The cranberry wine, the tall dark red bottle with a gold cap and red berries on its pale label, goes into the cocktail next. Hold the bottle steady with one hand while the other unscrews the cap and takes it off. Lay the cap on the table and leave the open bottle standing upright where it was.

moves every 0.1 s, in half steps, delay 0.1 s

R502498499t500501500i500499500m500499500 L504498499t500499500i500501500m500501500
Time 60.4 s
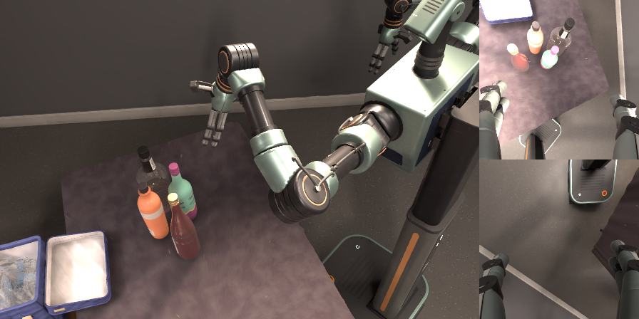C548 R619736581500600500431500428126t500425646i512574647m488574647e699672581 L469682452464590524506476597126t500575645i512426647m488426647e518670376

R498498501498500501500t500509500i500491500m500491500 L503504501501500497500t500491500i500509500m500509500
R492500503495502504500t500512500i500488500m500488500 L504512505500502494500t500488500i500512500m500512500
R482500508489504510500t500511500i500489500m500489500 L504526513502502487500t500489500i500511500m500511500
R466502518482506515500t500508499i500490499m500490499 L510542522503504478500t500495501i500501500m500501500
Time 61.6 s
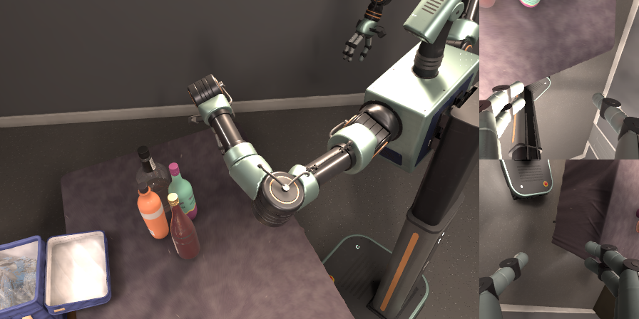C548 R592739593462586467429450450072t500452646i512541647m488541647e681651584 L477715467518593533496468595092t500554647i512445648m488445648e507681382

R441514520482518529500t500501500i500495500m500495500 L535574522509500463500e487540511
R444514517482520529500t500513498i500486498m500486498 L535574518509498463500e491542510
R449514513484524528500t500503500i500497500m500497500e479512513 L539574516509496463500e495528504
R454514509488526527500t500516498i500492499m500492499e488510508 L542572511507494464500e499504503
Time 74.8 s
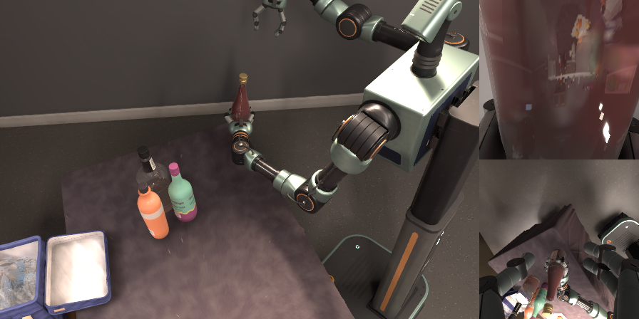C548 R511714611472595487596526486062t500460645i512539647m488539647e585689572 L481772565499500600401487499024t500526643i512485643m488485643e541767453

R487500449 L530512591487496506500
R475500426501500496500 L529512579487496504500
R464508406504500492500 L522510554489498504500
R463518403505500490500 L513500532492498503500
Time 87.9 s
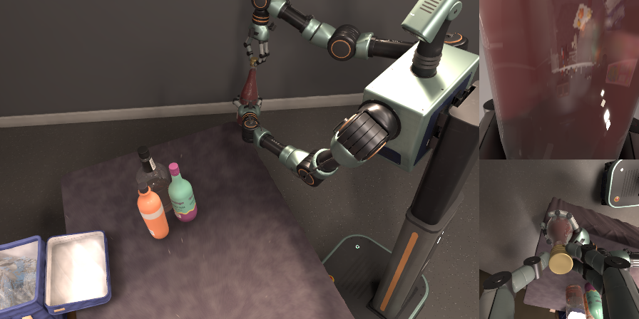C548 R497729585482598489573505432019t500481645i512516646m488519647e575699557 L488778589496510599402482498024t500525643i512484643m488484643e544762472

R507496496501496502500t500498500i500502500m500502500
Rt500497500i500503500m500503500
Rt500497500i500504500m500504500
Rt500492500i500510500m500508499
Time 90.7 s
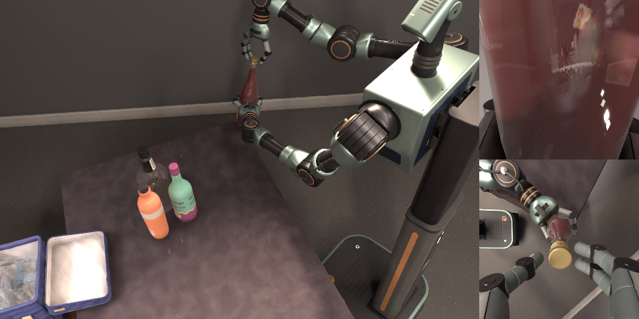C548 R498728584482598489423493564039t500471645i512527646m488528646e575699556 L488778589496510599402482498024t500525643i512484643m488484643e544762472

Rm500495500
Rt500504500i500496500
Rt500504500i500496500m500495500
Rt500504500i500496500m500495500
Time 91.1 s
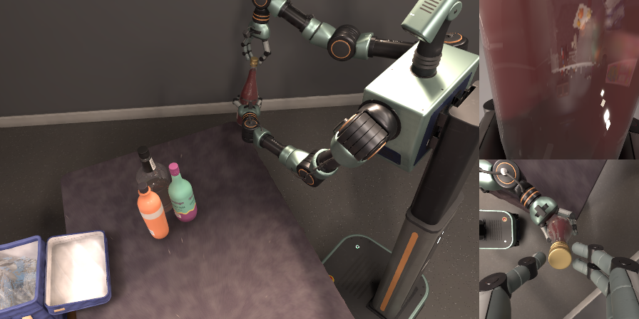C548 R498728584482598489423493564032t500475645i512524646m488524646e575699556 L488778589496510599402482498024t500525643i512484643m488484643e544762472

Rt500504500i500496500
Rt500504500i500496500m500495500
Rt500499500i500496500m500495500
Rt500501500i500500501m500499500
Rt500513495i500491497m500492497
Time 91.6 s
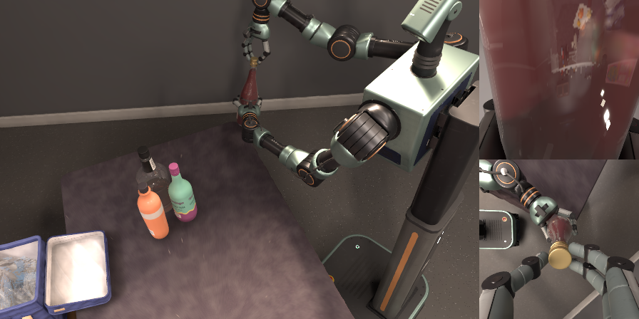C548 R498728584482598489423493564024t500479646i512520647m488519647e575699556 L488778589496510599402482498024t500525643i512484643m488484643e544762472

Rt500526488i500483493m500483493
Rt500533482i500475488m500476488
R508496497503494501500t500531483i500476489m500476489
R508496497508458506500i500475489m500475489
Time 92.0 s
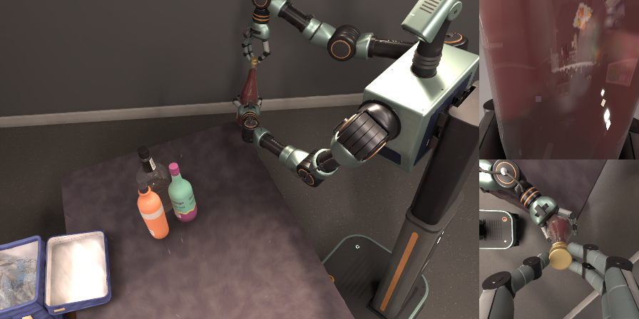C548 R498728584482598489423493564020t500481644i512518646m488518646e575699556 L488778589496510599402482498024t500525643i512484643m488484643e544762472

R507496496516418509500
R508496497518398511500t500530484
R508496497518396511500
R508496497521394512500
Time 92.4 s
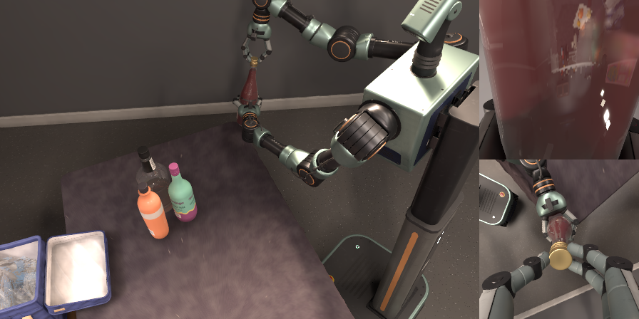C548 R498728584482598489403484518019t500481644i512518646m488518646e575700556 L488778589496510599402482498024t500525643i512484643m488484643e544762472

R506496498521392512500
R506496498519394513500
R508496497519394513500
R508496497521394512500
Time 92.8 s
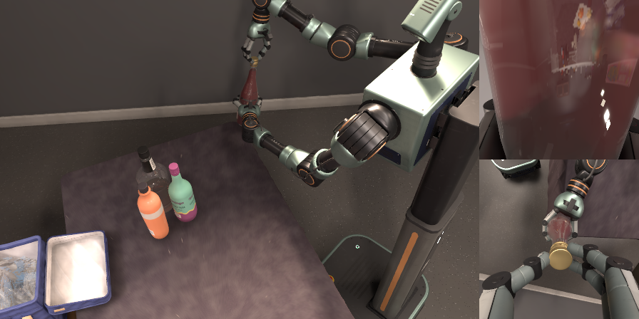C548 R498728585482598489421479443019t500481644i512518646m488518646e575699557 L488778589496510599402482498024t500525643i512484643m488484643e544762472

R505494496521394512500
R505494496521394512500
R505494496521392512500
R505494496520396510500
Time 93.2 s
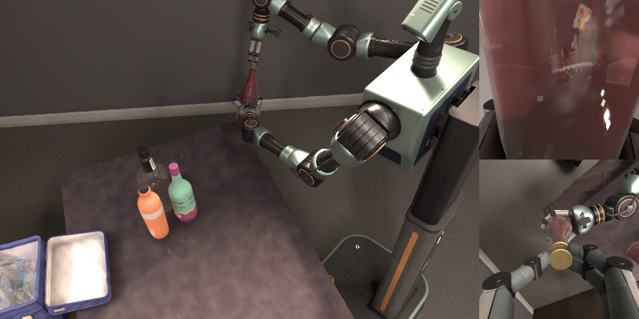C548 R498727585482598489487487402019t500481644i512518646m488518646e575699557 L488778589496510599402482498024t500525643i512484643m488484643e544762472

R506494498518396511500
R508492497519392513500
R507494496519402513500
R507490496513438508500
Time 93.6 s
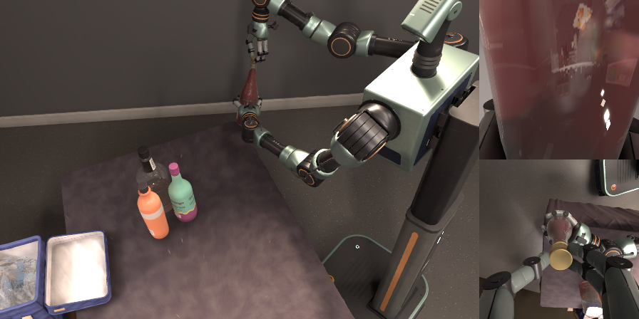C548 R498727585483598489560502420019t500481644i512518646m488518646e575697557 L488778589496510599402482498024t500525643i512484643m488484643e544762472

R509480497
R513468500
R513464500500500500500
R512474498
